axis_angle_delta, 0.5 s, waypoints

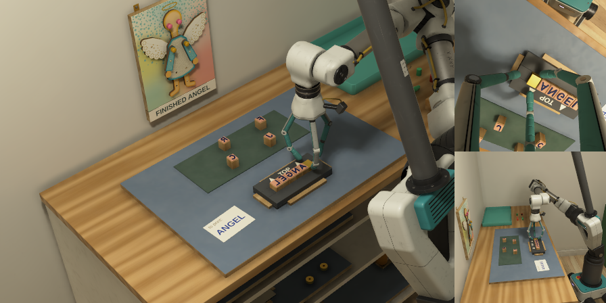R 484 -109 59, -1 -1 -100, 15 99 -1, 43, tips 0 -28 199, 24 14 199, -25 14 199. Base. Camera -431 1084 1279, 56 -55 -62, -75 -66 -9

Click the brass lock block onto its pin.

position: 0.5 3.3 0.2; rotation: 0.53 -0.51 -0.67 0.9; gripper: 4.3; thumb: 0.0 0.0 0.0; index: 0.0 0.0 0.0; middle: 0.1 -0.1 0.0
base: 0.0 0.0 0.0
